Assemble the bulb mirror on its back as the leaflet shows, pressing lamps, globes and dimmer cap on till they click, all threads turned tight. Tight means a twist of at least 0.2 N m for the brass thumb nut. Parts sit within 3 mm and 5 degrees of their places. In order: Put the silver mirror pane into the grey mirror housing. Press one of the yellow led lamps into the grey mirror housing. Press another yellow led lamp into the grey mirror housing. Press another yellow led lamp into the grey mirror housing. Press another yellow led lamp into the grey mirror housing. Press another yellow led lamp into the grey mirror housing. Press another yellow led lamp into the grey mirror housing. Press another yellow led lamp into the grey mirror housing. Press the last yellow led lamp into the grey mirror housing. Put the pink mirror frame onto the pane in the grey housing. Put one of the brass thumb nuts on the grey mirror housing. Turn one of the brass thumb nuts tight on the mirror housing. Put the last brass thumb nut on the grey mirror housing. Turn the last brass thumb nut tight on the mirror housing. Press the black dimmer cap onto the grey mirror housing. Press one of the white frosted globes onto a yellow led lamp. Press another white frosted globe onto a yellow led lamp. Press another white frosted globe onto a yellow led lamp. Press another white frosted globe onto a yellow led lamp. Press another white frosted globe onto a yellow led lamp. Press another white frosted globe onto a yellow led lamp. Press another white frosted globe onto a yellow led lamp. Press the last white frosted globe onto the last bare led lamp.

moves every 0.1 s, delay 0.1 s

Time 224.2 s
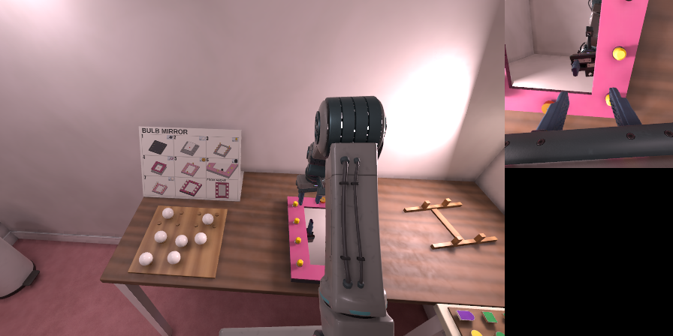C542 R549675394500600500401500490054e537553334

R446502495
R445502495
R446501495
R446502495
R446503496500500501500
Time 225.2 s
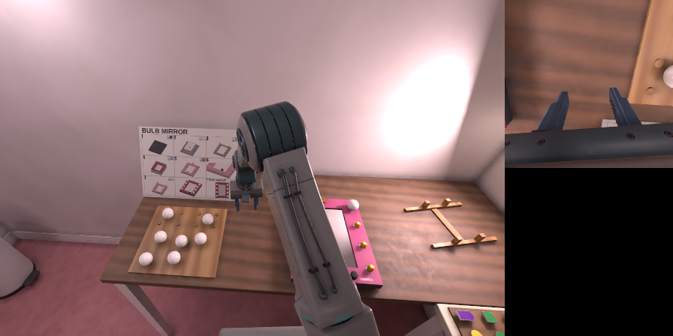C542 R491677389500600499401500490054e505555329

R446505495
R446505495
R446505495
R458503496
R480501498
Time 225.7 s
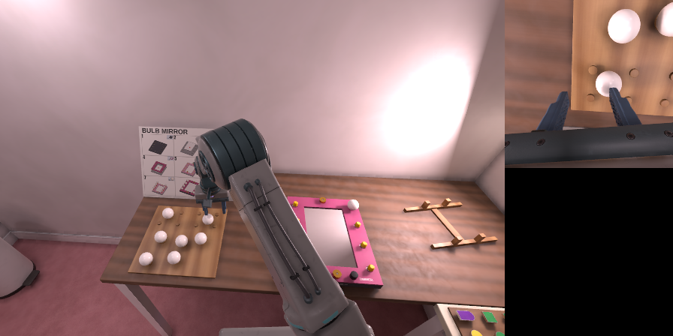C542 R461680386500600499401500490054e490563326

hold
hold
R500500500
R500502500
R501513500
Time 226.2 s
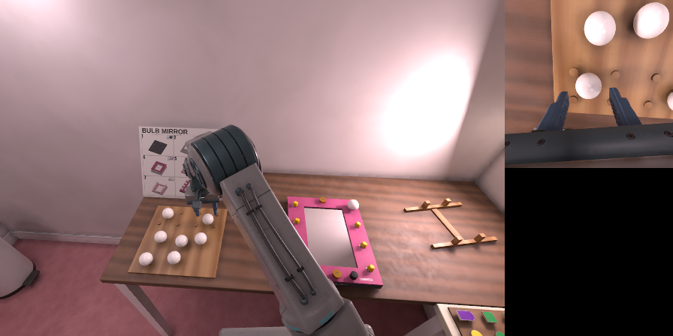C542 R456680385500600499401500490054e487564326

R501525501
R501526501
R500518500
R500509499
R500504500
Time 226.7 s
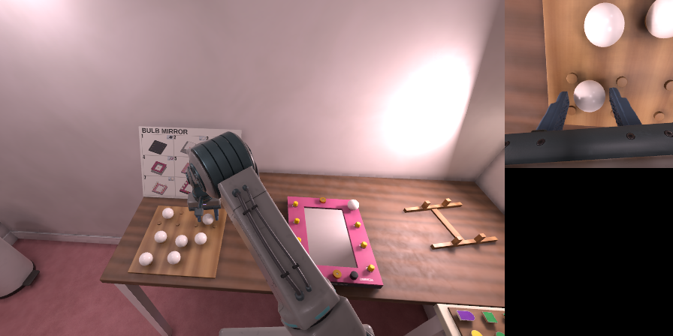C542 R457690386500600499401500490054e486570329

hold
hold
R500500500500500500460
R500500500500500500460
R500500500500500500460
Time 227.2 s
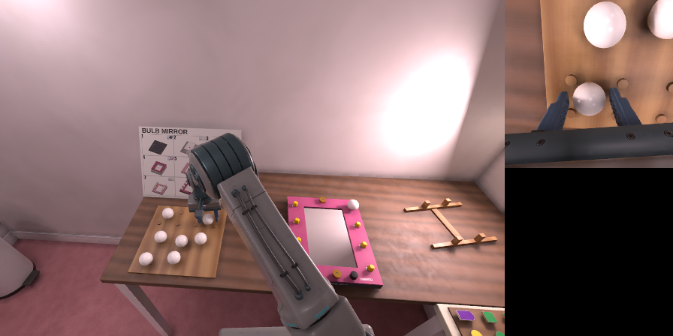C542 R457691386500600499401500490049e485570330

R501500500500500500490
R503498500500500500490
R513488499500500500490
R526480498
R542482497
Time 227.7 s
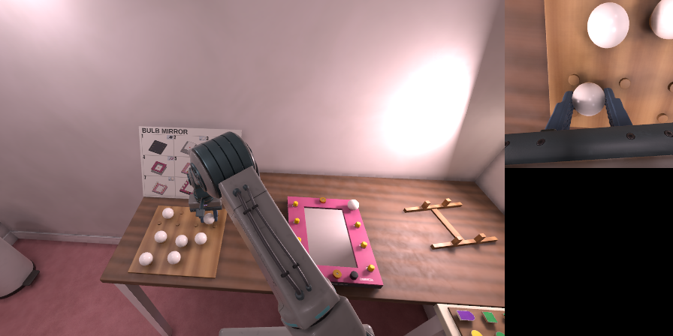C542 R459689385500600499401500490040e487568329

R552489497
R556493497
R556494497
R556494497
R556494497
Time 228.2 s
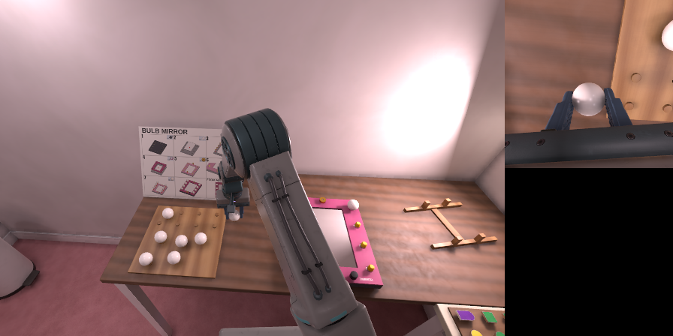C542 R485683384499600500401499490040e502557329

R557494496
R557494497
R556494497
R556494497
R556494496
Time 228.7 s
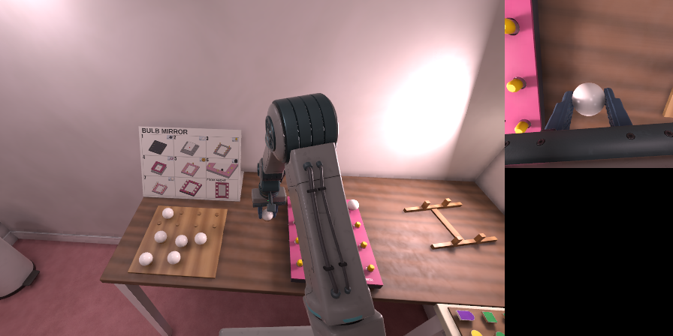C542 R515680382499600499401499490040e520550329

R556494496
R556494497e527495498
R556493497
R556493497500500499500
R557494497
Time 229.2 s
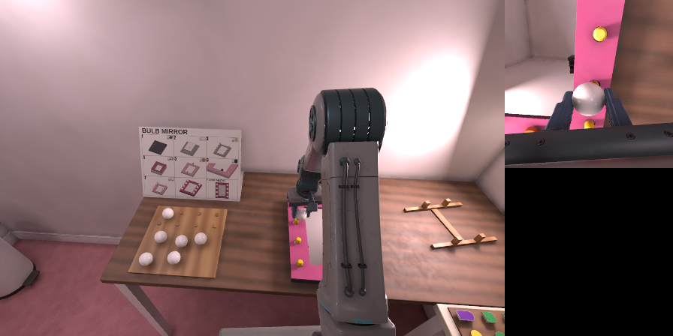C542 R545677380499600499401499489040e536547328

R556494497
R556494496
R556494496
R556494497
R556494497
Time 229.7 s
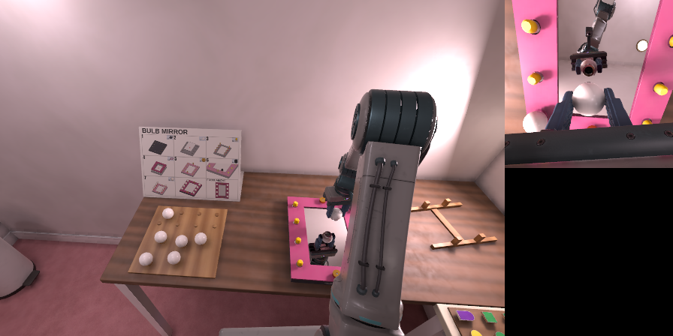C542 R575673379500600500401500489040e552548326

R552494497
R532496498
R511499499500500499500
hold
hold
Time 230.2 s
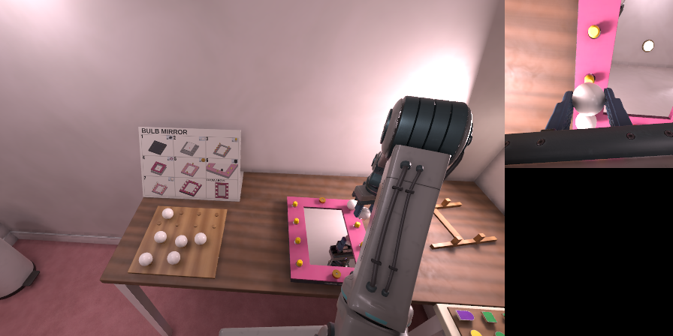C542 R596671378500600500401500490040e563550325

R500511501
R499521501
R499523501
R499518500
R500514500
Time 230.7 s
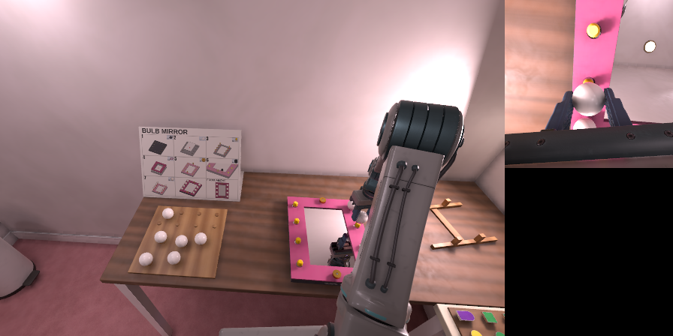C542 R596678378500600499401500490040e564553328

R500513500
R500512500
R500512499
R500512500
R500511500
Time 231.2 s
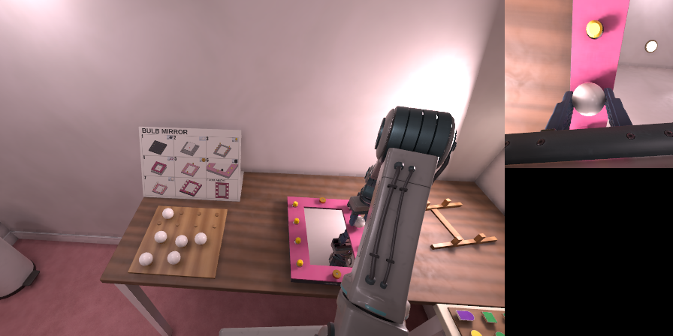C542 R596685378500600500401500490040e566557331

R500511499
R500509499
R500504499
R500499499
R500498499
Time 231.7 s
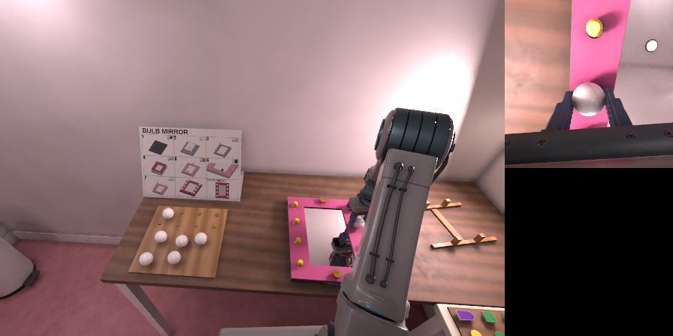C542 R596686378500600500401500490040e566558332

hold
R500497499
hold
R500497499499500500514
hold
hold
